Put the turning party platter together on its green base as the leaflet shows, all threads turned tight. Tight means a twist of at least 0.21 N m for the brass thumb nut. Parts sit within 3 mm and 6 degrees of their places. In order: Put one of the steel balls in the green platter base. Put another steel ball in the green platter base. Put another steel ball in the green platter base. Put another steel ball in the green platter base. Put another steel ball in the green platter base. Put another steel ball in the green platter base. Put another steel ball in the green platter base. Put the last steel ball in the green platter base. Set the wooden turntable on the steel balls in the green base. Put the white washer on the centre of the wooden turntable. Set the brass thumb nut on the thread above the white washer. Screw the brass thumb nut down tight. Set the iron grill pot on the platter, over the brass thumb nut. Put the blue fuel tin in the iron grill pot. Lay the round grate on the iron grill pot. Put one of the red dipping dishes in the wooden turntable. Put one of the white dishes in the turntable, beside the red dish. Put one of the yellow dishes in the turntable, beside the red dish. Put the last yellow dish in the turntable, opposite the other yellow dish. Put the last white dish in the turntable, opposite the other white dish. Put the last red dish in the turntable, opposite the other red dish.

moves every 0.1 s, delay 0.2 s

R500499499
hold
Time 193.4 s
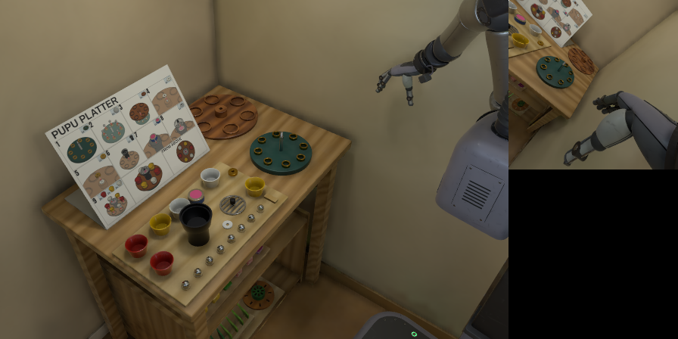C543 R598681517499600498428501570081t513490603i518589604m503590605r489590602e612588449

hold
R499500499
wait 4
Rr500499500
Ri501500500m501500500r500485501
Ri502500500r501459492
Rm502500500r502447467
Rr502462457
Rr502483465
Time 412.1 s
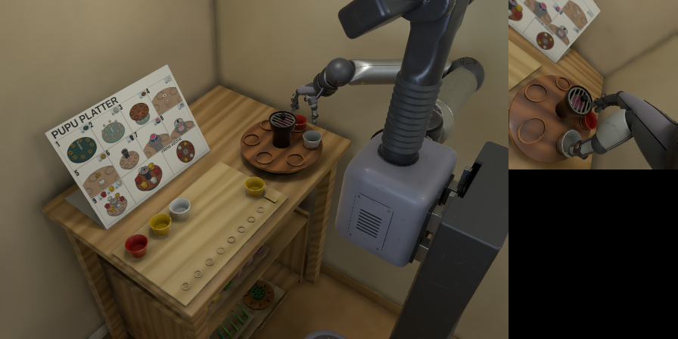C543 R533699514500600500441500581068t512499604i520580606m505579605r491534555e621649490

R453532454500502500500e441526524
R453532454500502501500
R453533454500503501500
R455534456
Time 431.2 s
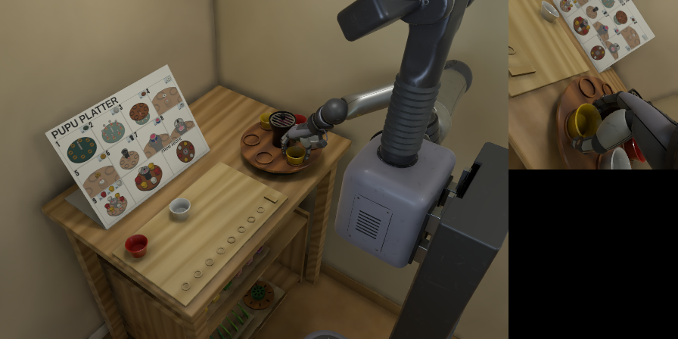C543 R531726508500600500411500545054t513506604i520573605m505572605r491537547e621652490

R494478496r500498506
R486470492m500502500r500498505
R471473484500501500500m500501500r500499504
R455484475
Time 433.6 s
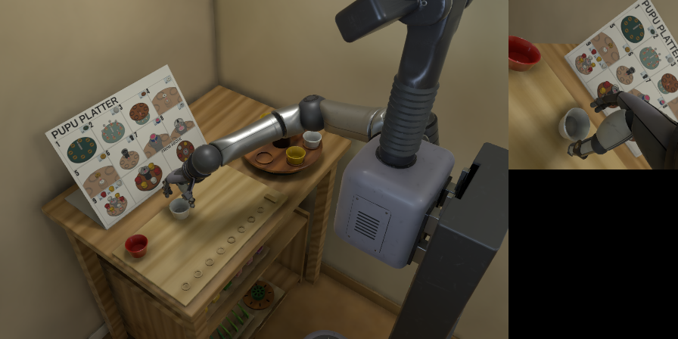C543 R449728463501600500415501553068t513499604i520579605m505579605r491534555e538672483

hold
R501508499t500505500i500496500m500496500
R501516499i500495500m500495500
R501519499t499505500m500495500
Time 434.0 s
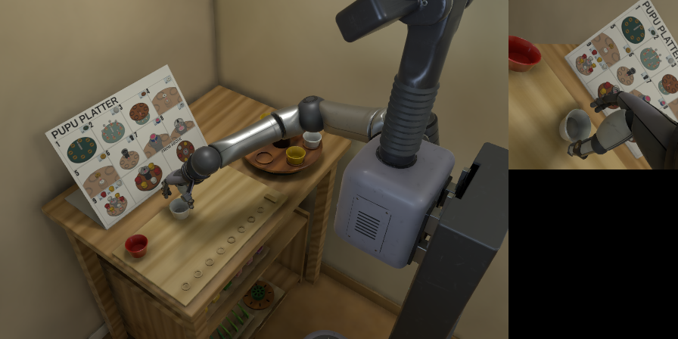C543 R449729463500600500415500553067t513499604i520579605m505579605r491534555e537673483

R500516499t499505500i500495500m500495500
R500510499t500505500i500495500m500495500
Rt500505500i500495500m500495500
Rt500505500i500495500m500495500
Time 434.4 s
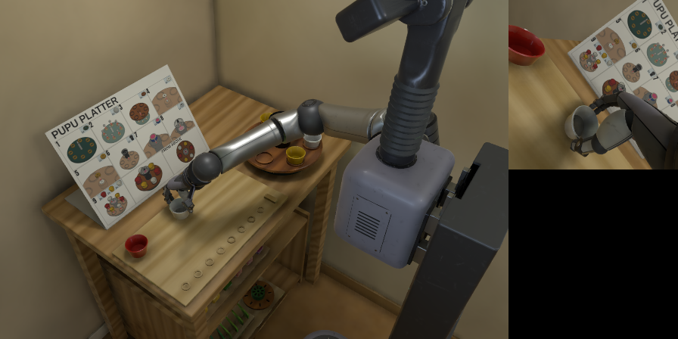C543 R449734463500600500415500553054t512506604i520572605m505572605r491534555e537675482

Rt500499500i501500500m500495500
Rt500503500i500499500m500499500
Rt501508500i500497500m500498500r500500499
Rt501514499i499495500m500496499r500500497
hold
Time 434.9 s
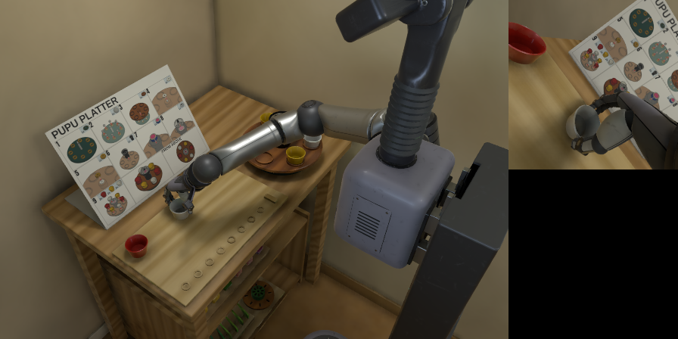C543 R449735463500600500415500553050t513507604i520570605m505569605r491534555e537675481

Ri499493500m500494499
Rt500512499m500493499r500500498
Rr500500498
Ri500493499r500500498
R500497499m500494499r500501498
R501488501
R504477504r500501498
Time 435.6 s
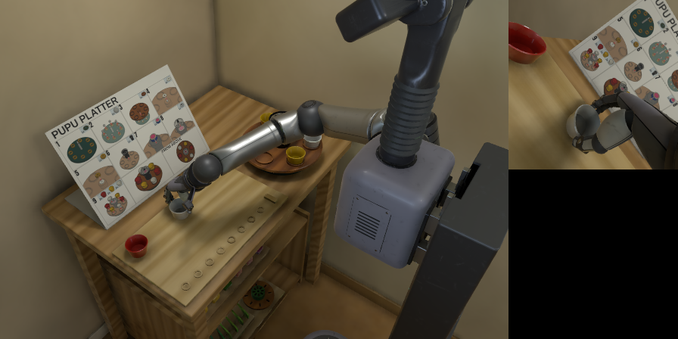C543 R449735463500600500415500553048t513509604i520570605m505569605r491534550e537675481

R513468517500502500500e515487518
R524464531500504500500e527486526
R534469545500505500500r500501499e539485532
R540477555500506500500e546488532
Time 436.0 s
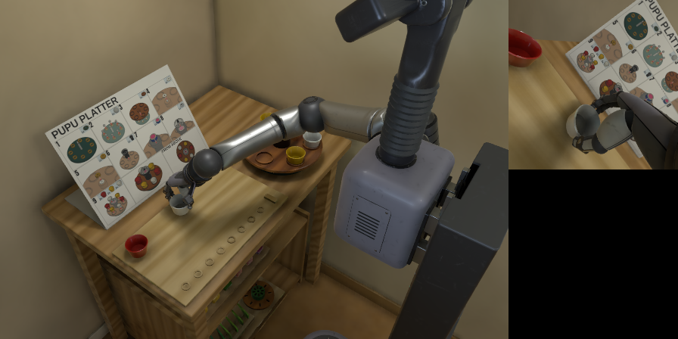C543 R451729466500600500415500553048t513509604i520570605m505569605r491535548e541671486

R544485560500507500500
R545490562500507500500
R546492562500508500500
R546493563500508500500e552490518
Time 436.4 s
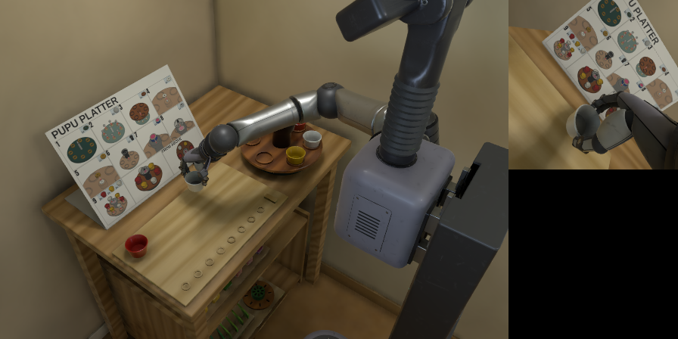C543 R463722483500600500419500559048t513509604i520570605m505569605r491536547e556668495

R547494563500508500500e551491514
R546494563500507500500e551490511
R546494563500507499500e547489508
R546494562500507499500e542489505
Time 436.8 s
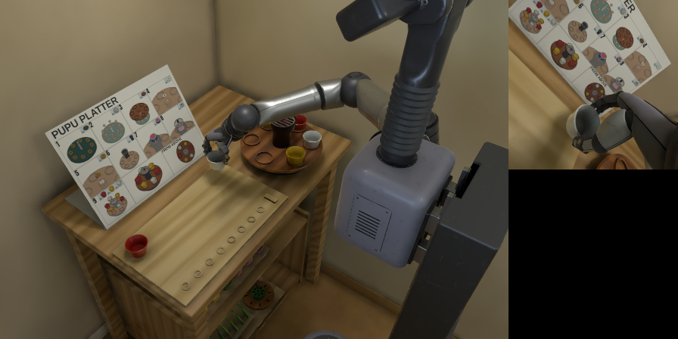C543 R479720505500600500425500566048t513509604i520570605m505569605r491536547e572664500

R544496560500507499500e540492502
R542499556500506500500
R533506544
R522511530501503500500
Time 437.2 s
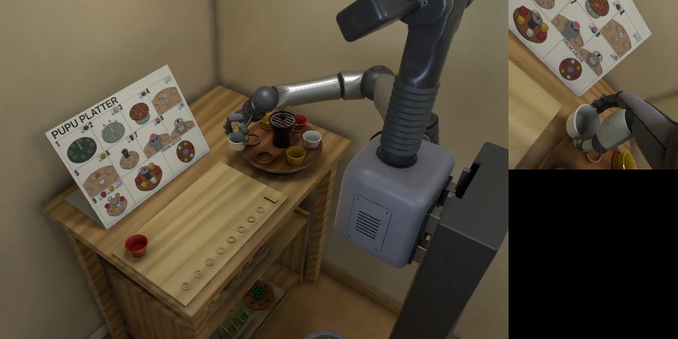C543 R491719522500600499429501571048t513509604i520570605m505569605r491536547e584662502

R512511515
hold
hold
hold
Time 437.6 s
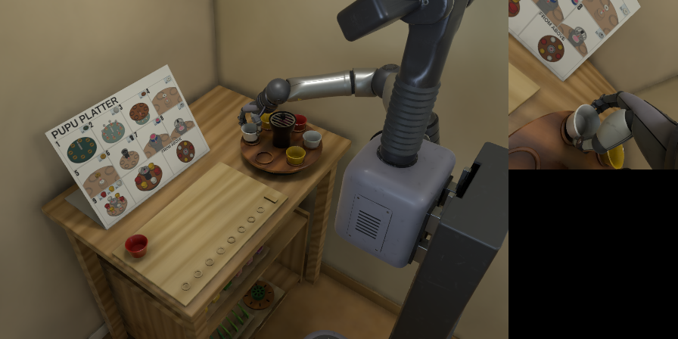C543 R499722531500600500432500573048t513509604i520570605m505569605r491536547e588661501

hold
R500499499
hold
R501500499
R501502499
R501504499
R500505499
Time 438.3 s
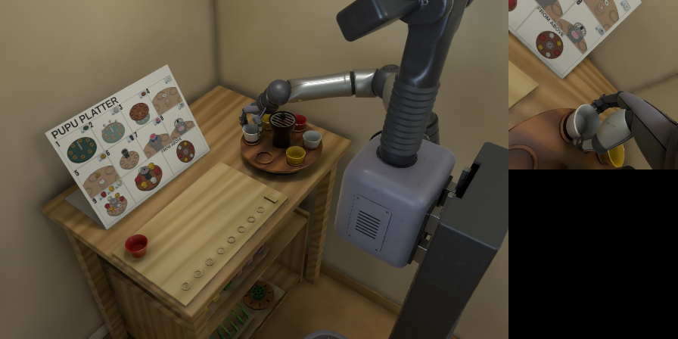C543 R499722532500600500432500573048t513509604i520570605m505569605r491536547e588662501

R500505499
R500505499
R500505499
hold
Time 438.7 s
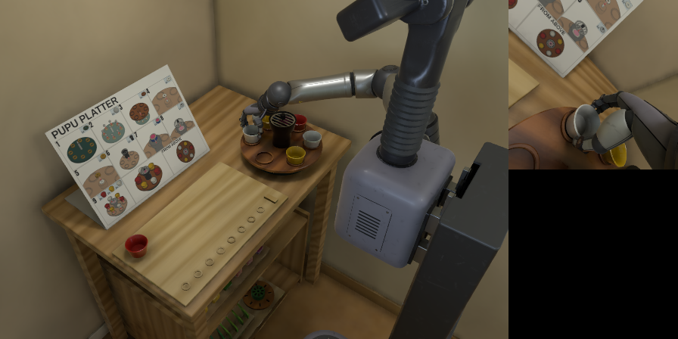C543 R499724532500600500432500573048t513509604i520570605m505569605r491536547e588662501

hold
hold
hold
R500501499t501511499i499494500
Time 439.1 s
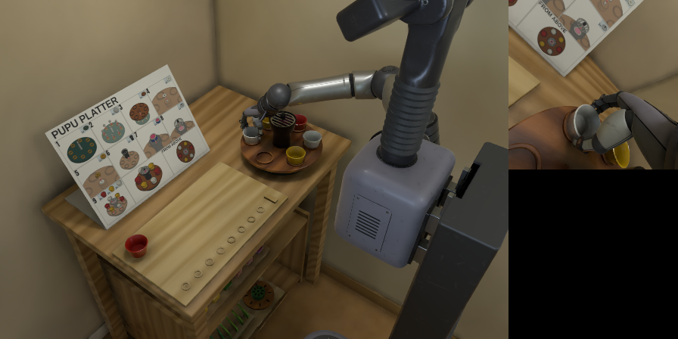C543 R499725532500600500432500573048t513509604i520570605m505569605r491536547e587662501

R500502499t500505500i499497500m500498500
Rt500499500i500501500m500501500
R500502499t500498500i500502500m500502500
Rt500497500i500503500m500503500
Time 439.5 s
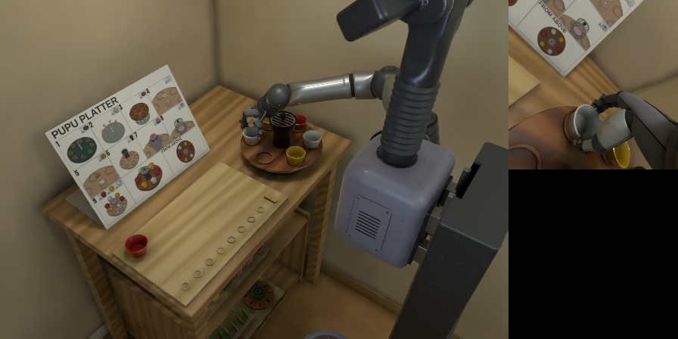C543 R499725532500600500432500573049t513508604i520570605m505569605r491536547e587662501

R500498499t500496500i500504500m500504500
R500493499t500492500i500508500m500509500r500499503
R499488497r500498505
R494480491500498500500r500498505
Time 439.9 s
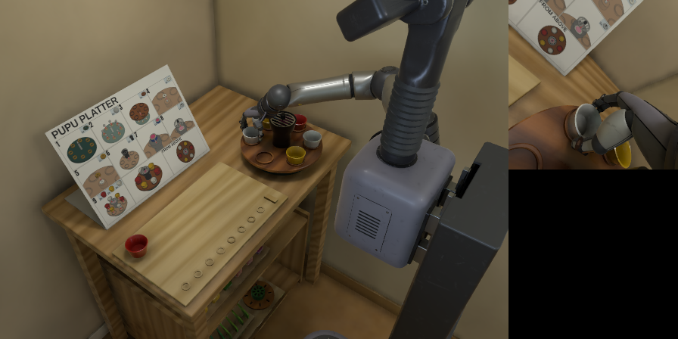C543 R499726532500600500432500573056t512505604i520574605m505573605r491536547e587662501

R487475481500496500500r500499505
R476479466500493500500
R466488452500491500500e479504500
R459496443500489500500
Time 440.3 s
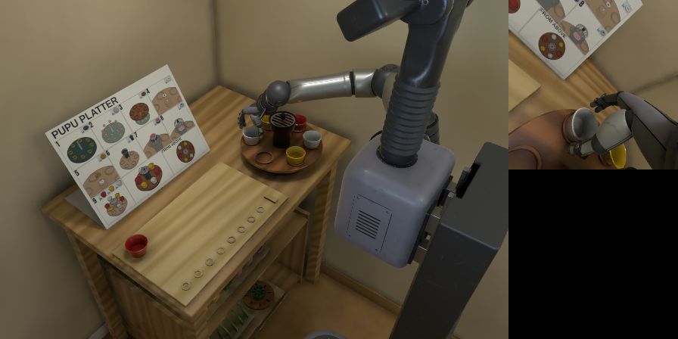C543 R497720529500600500430500572068t512499604i520579605m505579605r491534554e586661502

R456501438500488500500r500500501
R455503437500486500500
R455503437500486500500e459510494
R455504437500485500500e457511491
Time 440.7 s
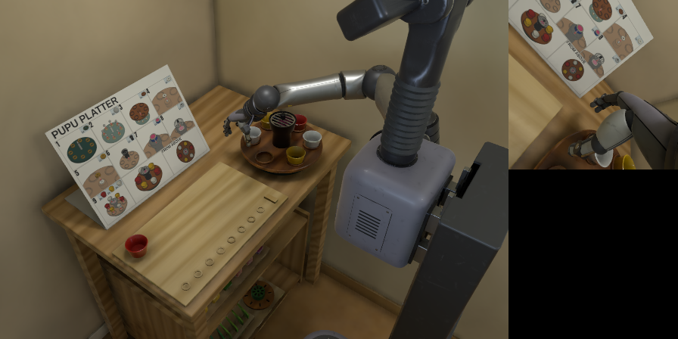C543 R485719512500600500422500563068t512499604i520579605m505580605r491534555e576663501

R455504436500485500500e455511488
R455504436500485500500e453509485
R455504436500484501500e452508482
R455504437500484501500e452507479
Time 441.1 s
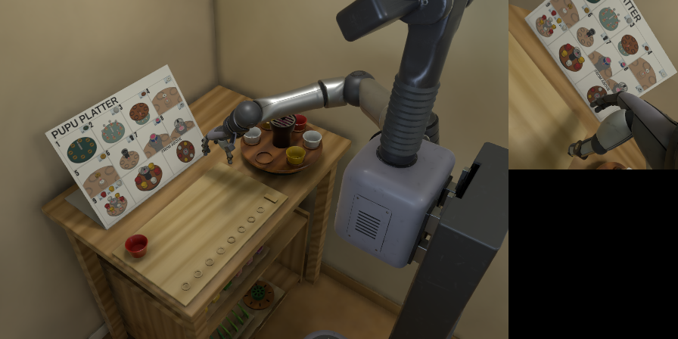C543 R471720493500600500413500550068t512499604i520579605m505580605r491534555e562666498

R456503437500484501500e453507476
R456504437500485500500e452506472
R456504436500485500500e451505467
R455504436500485500500e452504463
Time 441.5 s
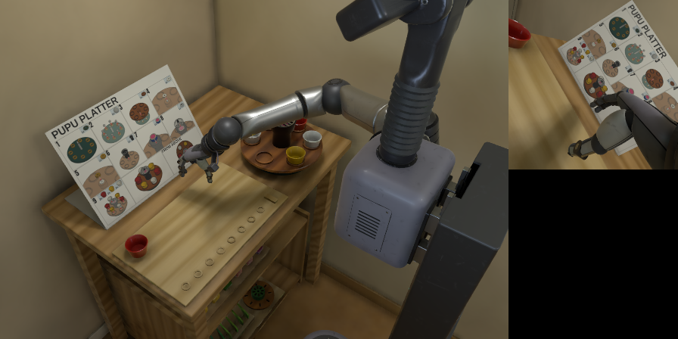C543 R457722474500600500406500535068t512499604i520579605m505580605r491534556e547668491

R455504436500486500500e453504458
R455504436500486501500e454504453
R456504437500487501500e456503448
R458504439500488501500e460502445
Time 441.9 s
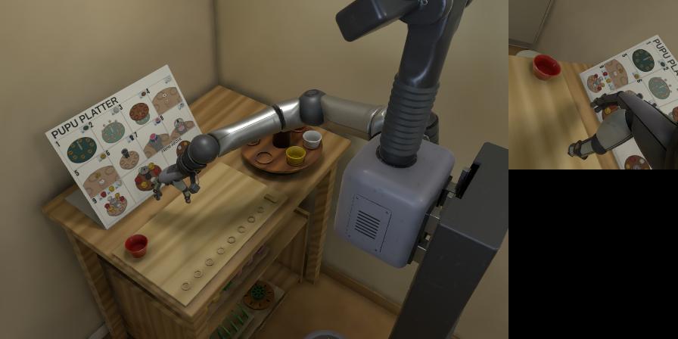C543 R443723455501600500402501520068t512499604i520579605m505580605r491534556e532669479

R461506444500489500500e466502442
R470510455500492500500
R479513468500494501500
R489511482
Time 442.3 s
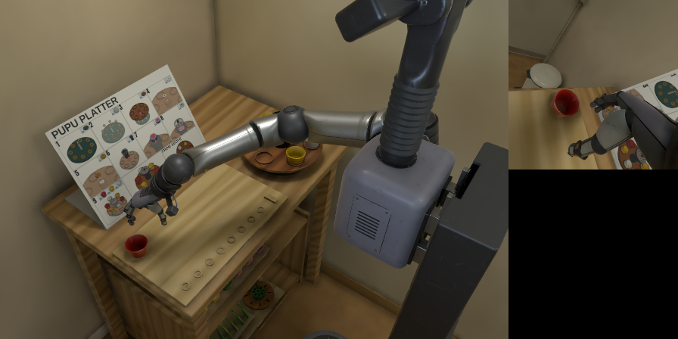C543 R429725437501600500400501507068t512499604i520579605m505580605r491534556e521670462

hold
hold
hold
hold
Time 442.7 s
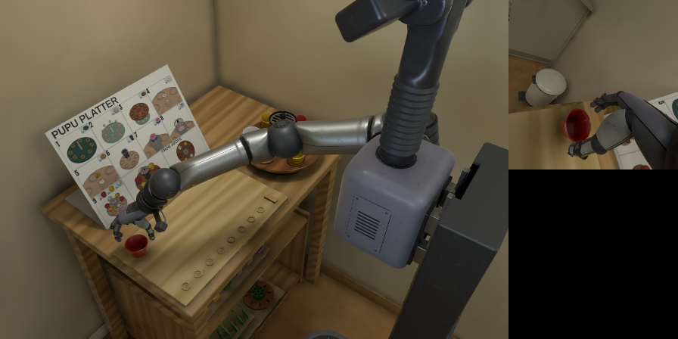C543 R425729431500600500400500503068t512499604i520579605m505580605r491534556e518671456

hold
R500508500t500506500i500495500m500495500
R500515501
R500519500i500495500m500495500
R501516500t500505500i500495500m500495500
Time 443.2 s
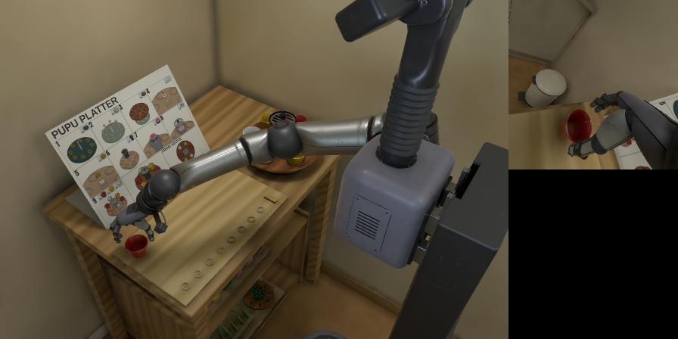C543 R425730431500600500400500503063t513501604i520577605m505577605r491534556e518672455

R501511499t500505500i500495500m500495500
Rt500505500i500495500m500495500
Rt500505500i500495500m500495500
Rt500499500i499500500m500495500
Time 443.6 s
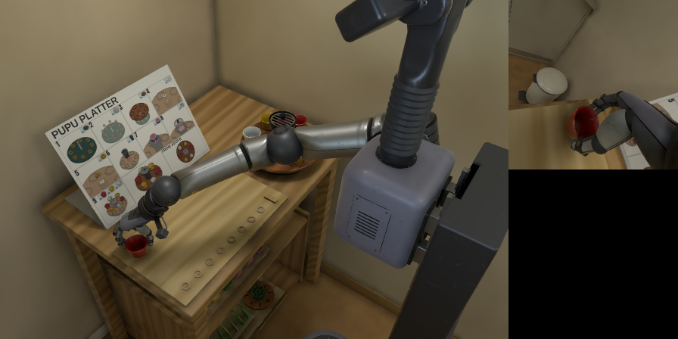C543 R425735431500600500400500503051t513507604i520571605m505571605r491534556e518674453

Rt500503500i500499500m500499500
Rt501509500i499497500m500498499r500500498
Rt501514499i500494500m500497499
Rm500495499r500500497
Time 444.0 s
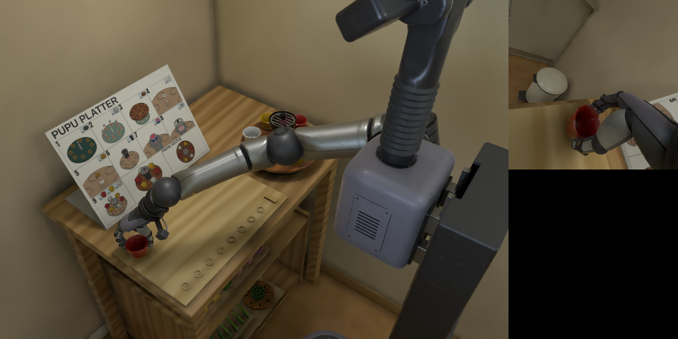C543 R425735431500600500400500503049t513508604i520570605m505569605r491534555e518674453

Rt500512499i500493499m500494499
Rr500500498
Rr500500498
Ri499493500r500500498
R501498500
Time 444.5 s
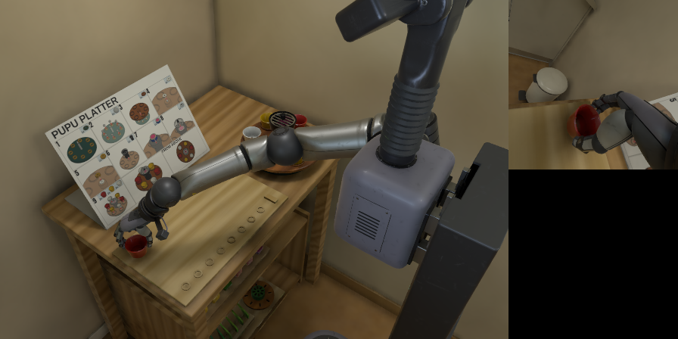C543 R425735431500600500400500503048t512509604i520570605m505569605r491534551e518674453

R504492503r500501498
R510485508500501500500
R521482519500502500500
R533482531500504500500t501512499r500501498
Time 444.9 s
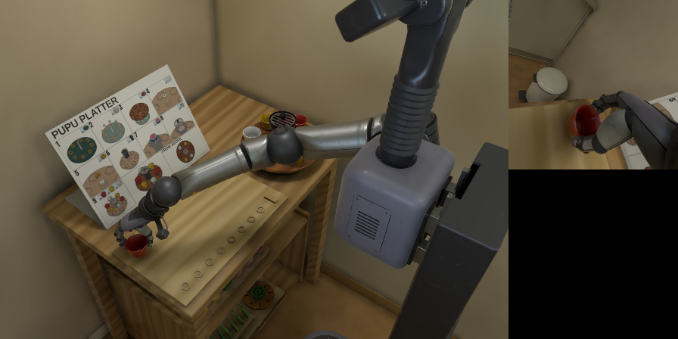C543 R426733432500600500400500503048t512509604i520570605m505569605r491535549e519673456

R544485541500505500500e534497561
R550487547500506500500e542498561
R553489548500506499500e547498557
R554490549500506499500e550496552
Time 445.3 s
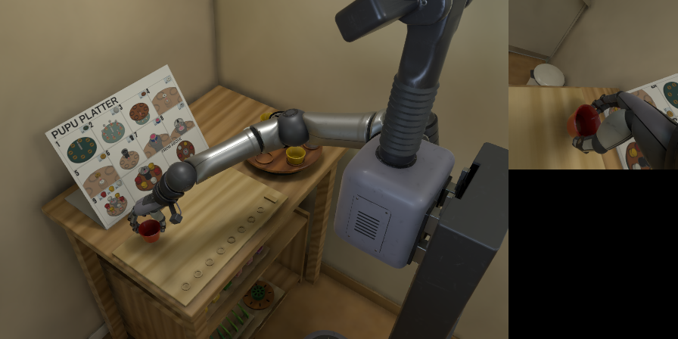C543 R437729443499600500400499508048t512509604i520570605m505569605r491535548e528672473

R554491549500506500500e552494547
R554491550500507500500e554493542
R554491549500507500500e556492537
R553491549500507499500e557491532
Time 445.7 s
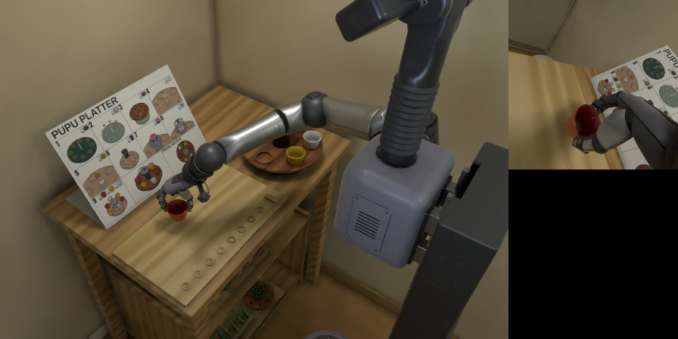C543 R453726458499600500401499515048t512509604i520570605m505569605r491535547e544670488

R553491549500507499500e557489527
R553491549500507499500e559488523
R553491549500507500500e562487519
R553491549500507500500e561486514
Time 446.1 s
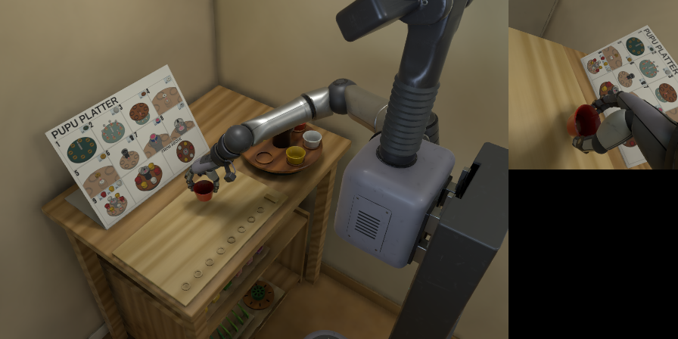C543 R472723476500600500403500523048t512509604i520570605m505569605r491535547e562667498

R553491549500507500500e562484510
R553491549500507499500e559485505
R553491549500507499500
R552492549500506499500
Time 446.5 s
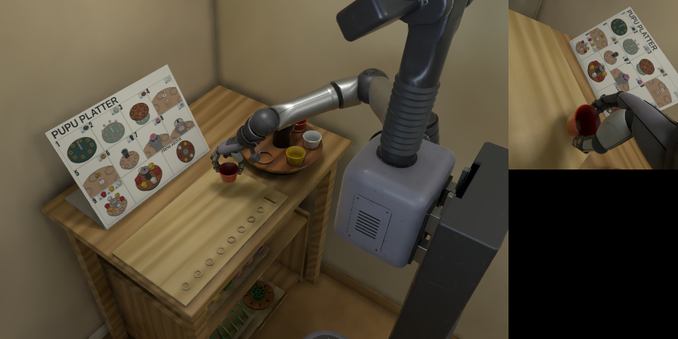C543 R486721489499600500404500529048t512509604i520570605m505569605r491535547e581663501

R550494547500506500500
R546497543500505500500
R536504532
R524510521
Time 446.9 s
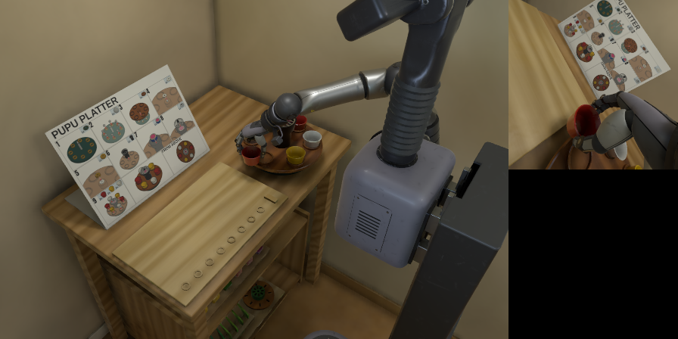C543 R502719504500600500406500535048t512509604i520570605m505569605r491535547e597658500

R512510511
hold
hold
hold
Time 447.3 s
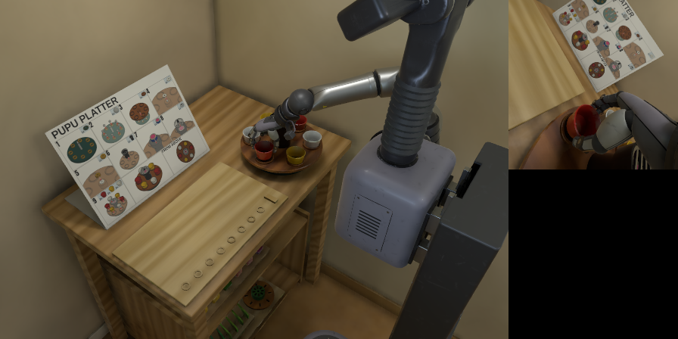C543 R508722510500600500407500537048t512509604i520570605m505569605r491535547e602657499

hold
R500499499
hold
R500500500
R500502500
R500504500
R500505499
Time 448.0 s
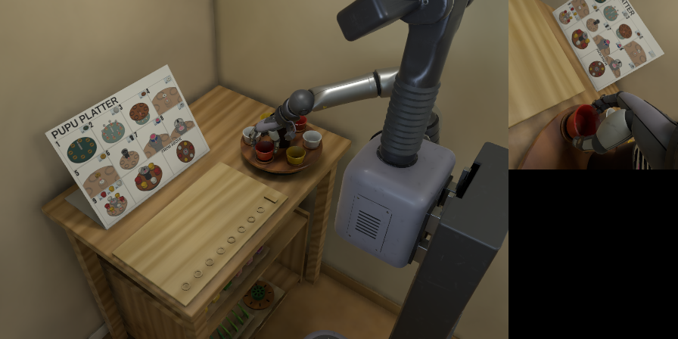C543 R508722510500600500407500537048t512509604i520570605m505569605r491535547e602657499

R500505499
R500505499
R499505499
hold
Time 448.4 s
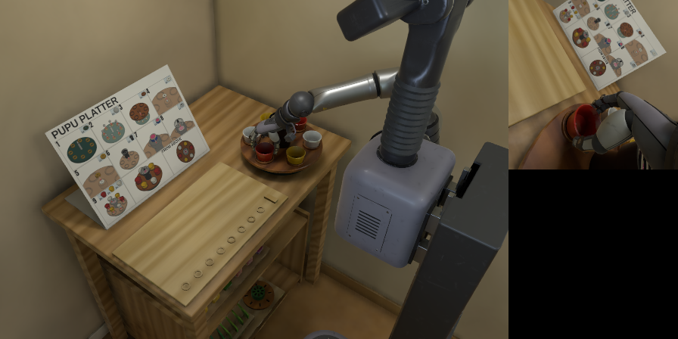C543 R509724510500600500407500537048t512509604i520570605m505569605r491535547e602658499

hold
hold
R500500499
hold
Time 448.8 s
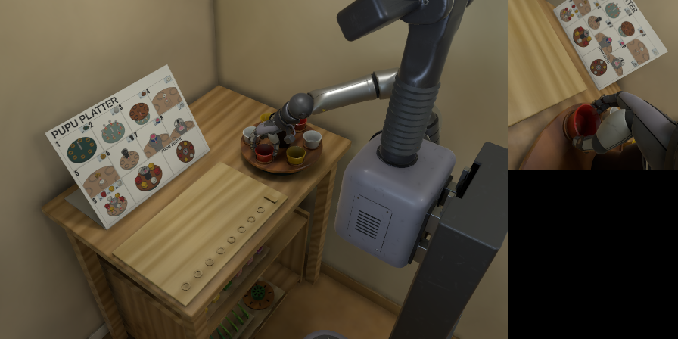C543 R508725510500600500407500537048t512509604i520570605m505569605r491535547e601658499

hold
R502499498
R503499497
hold
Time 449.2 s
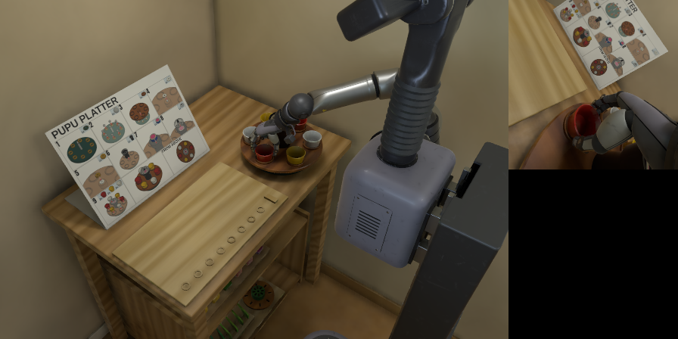C543 R508725510500600500407500537048t512509604i520570605m505569605r491535547e601658499

hold
hold
hold
R500501499t501506500i499496500m500497500
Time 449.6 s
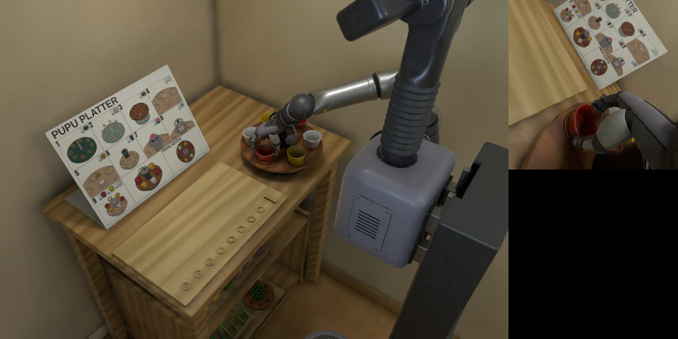C543 R509725510500600500407500537048t512509604i520570605m505569605r491535547e602658499

R500502499t500501500i500499500m500499500
Rt500498500i500501500m500501500
Rt500497500i500503500m500503500
Rt500496500i500504500m500504500
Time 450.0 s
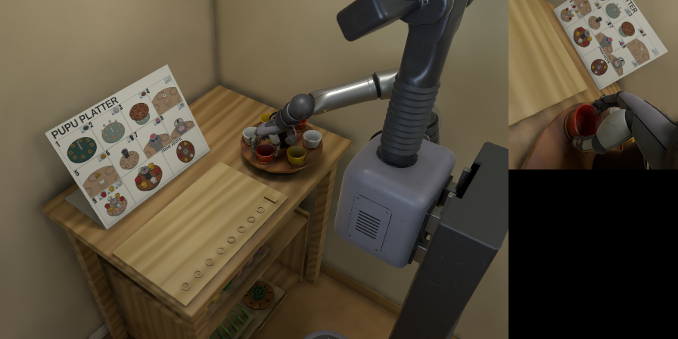C543 R509726510500600500407500537050t513508604i520571605m505570605r491535547e602658499

R500498499t500492500i500508500m500508500r500499502
R500494499t500493500m500508500r500499504
R499488498r500498505
R491478495r500499505
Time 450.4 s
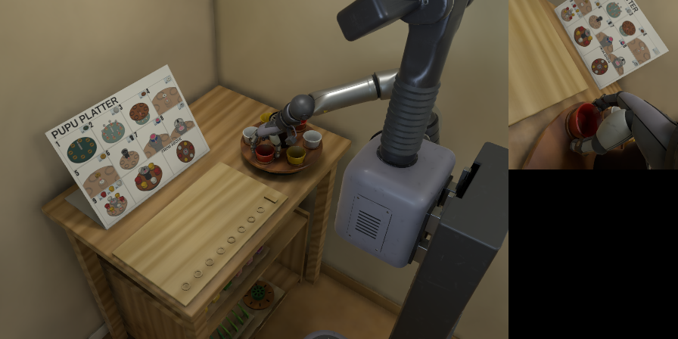C543 R509726510500600500407500537064t512501605i520578606m505577605r491535549e602658499

R481469490r500500504
R465464483e476502506
R452465476e461504508
R442468471
